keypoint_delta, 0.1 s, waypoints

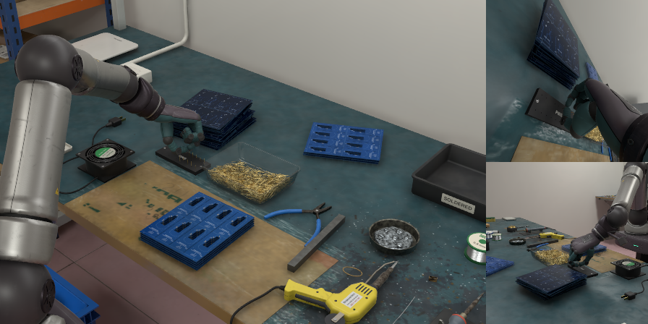R -124 804 1332, 27 94 -22, 77 -7 64, 0, tips 17 38 106, 19 55 107, 7 43 70, -10 41 62, -21 40 56. Base. Camera 821, 0 53 85, 100 1 0

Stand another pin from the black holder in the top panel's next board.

R500499499497502500504501506t500495501i499507501m499500504r500500503l500500502 B500500500
